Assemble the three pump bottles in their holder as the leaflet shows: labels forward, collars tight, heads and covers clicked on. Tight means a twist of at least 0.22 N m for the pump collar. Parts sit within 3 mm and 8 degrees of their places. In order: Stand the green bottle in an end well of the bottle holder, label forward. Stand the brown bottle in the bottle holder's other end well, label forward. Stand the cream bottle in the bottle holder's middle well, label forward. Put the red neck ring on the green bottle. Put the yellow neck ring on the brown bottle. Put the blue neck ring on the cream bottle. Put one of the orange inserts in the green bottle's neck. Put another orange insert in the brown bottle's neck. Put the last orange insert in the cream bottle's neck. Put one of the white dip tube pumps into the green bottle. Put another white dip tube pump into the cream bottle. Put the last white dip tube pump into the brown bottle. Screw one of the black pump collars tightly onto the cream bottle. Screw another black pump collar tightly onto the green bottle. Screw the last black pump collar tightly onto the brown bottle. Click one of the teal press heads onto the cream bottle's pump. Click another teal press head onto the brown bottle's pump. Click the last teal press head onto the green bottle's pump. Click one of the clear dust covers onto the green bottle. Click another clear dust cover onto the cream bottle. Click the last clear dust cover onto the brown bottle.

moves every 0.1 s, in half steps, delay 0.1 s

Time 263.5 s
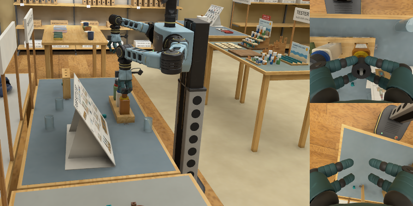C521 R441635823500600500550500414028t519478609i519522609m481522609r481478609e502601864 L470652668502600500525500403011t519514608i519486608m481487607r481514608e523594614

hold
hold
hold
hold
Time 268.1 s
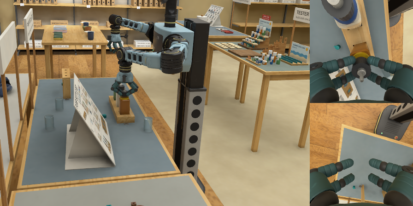C521 R441635823500600500550500414028t519478609i519522609m481522609r481478609e502600864 L470654668501600500598499518020t519518608i519482608m481482607r481518607e523593614

L502496500500354502500
L502498498500354500500m500499501r500500501e496496498
L502498498500354500500t500501501i500499501r500501501
L502498500500356500500
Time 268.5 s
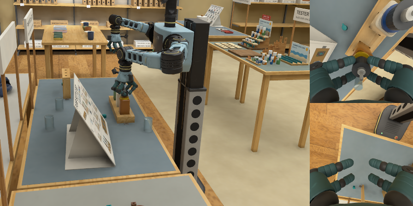C521 R441635823500600500550500414028t519478609i519522609m481522609r481478609e502601864 L470653668500600500549500587020t519518608i519482608m481482608r481518608e523592614

L502498500500356502500
L502500500500356502500
L502500500500354502500
L502500500500354500500m500499501r500501501e498496498
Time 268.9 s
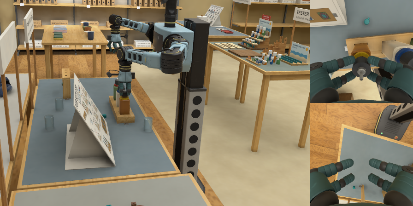C521 R441635823500600500550500414028t519478609i519522609m481522609r481478609e502601864 L470653668500600500465500594022t519519608i519481609m481482608r481519608e523593614

L502500500502356500500
L502500500502356500500
L502500498500356500500
L502498500500354500500
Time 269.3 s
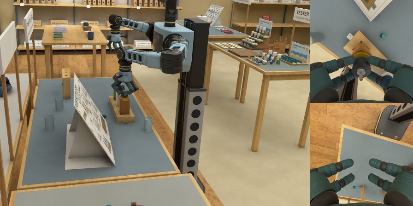C521 R441635823500600500550500414028t519478609i519522609m481522609r481478609e502600864 L470653668500600500406500534022t519519608i519481609m481481609r481519609e524593614

L502500500500354500500t500501501
L502500500500356502500e498498500
L502500500500356502500
L502498500500356500500
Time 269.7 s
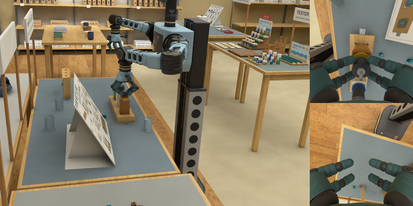C521 R441635823500600500550500414028t519478609i519522609m481522609r481478609e502600864 L470653668500600500414500449023t519520609i519481609m481481609r481519609e523593614

L502500500502354500500
L502500500502354500500
L502500500502354502500e502498498
L502500500502364500500t500495500i500504501m500505500r500495500
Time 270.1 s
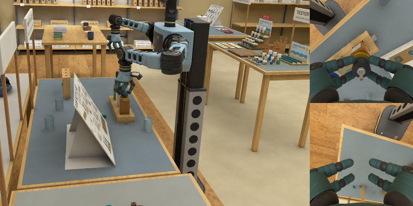C521 R441635823500600500550500414028t519478609i519522609m481522609r481478609e502600864 L470653668500600500484500401023t519520609i519481609m481481609r481519609e523593614

L502498500500404500500
L502498498500450500500t500495500i500505501m500505500r500495500
Lt500499500i500501500m500501500r500499500
Lt500497497i500504497m500505497r500496497
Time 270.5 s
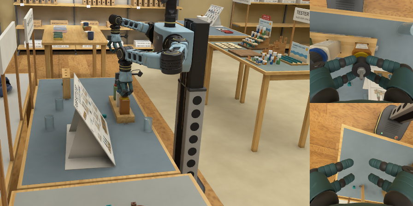C521 R441635823500600500550500414028t519478609i519522609m481522609r481478609e502600864 L470653668500600500536500407016t519516610i519484610m481484610r481515610e523593614

L502500500t500494495i500508493m500509493r500492494
Lt500492494i500511492m500512491r500489492
Lm500510493
Lt500495496
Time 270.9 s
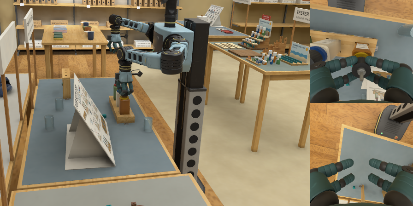C521 R441635823500600500550500414028t519478609i519522609m481522609r481478609e502600864 L470653668500600500536500407012t519514608i519486608m481486608r481513608e523593614

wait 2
L502500500500548500500
L502500500500596500500
L502500500500632500500
L502498498498642500500e498496500
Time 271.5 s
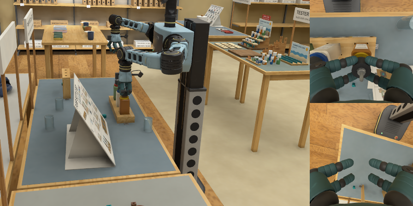C521 R441635823500600500550500414028t519478609i519522609m481522609r481478609e502600864 L470653668500600500503500400012t519514607i519486607m481486608r481513608e524594614

L502498498498644500500
L502498500498646500500
L502500500498646500500
L502500500498646500500
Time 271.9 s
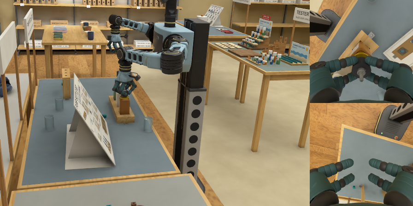C521 R441635823500600500550500414028t519478609i519522609m481522609r481478609e502601864 L469653668500600500426500433012t519514607i519486607m481486608r481513608e524593614

L502500498498644500500e498496500
L502500498498644500500
L502500498500646500500
L502500500500646500500
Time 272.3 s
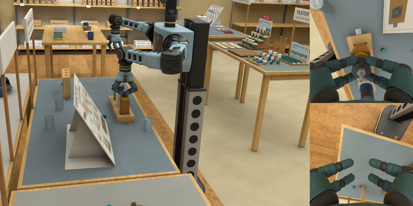C521 R441635823500600500550500414028t519478609i519522609m481522609r481478609e502600864 L470654668500600500401500514012t519514607i519486608m481487607r481513608e524593614

L502500500498646500500
L502500500498646500500e496496500
L502500498498646500500
L502500498500644500500
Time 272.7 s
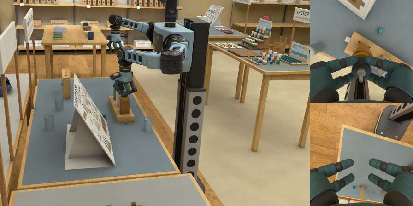C521 R441635823500600500550500414028t519478609i519522609m481522609r481478609e502600864 L470654668500600500447500585012t519514607i519486608m481487607r481513607e523593614

L502500498500644500500
L502500500500644500500
L502500500500646500500e498496498
L502500500500646500500
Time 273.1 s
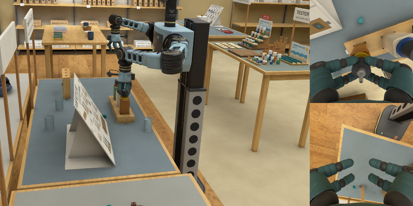C521 R441635823500600500550500414028t519478609i519522609m481522609r481478609e502600864 L470654668500600500531500595012t519514607i519486608m481486608r481513607e523593614

L502498500500646500500
L502498500500644500500
L502498498500644500500
L502500498500646500500e500496498
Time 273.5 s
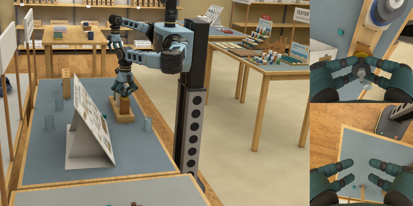C521 R441635822500600500550500414028t519478609i519522609m481522609r481478609e502601864 L470654668500600500593500538012t519514607i519486608m481486608r481513607e523593614

L502500500500646500500
L502500500498638500500t500495497r500492494
L502500500500596500500t500497498i500505496m500505496r500495496
L502500500500550500500t500502501i500499500m500499500r500501500
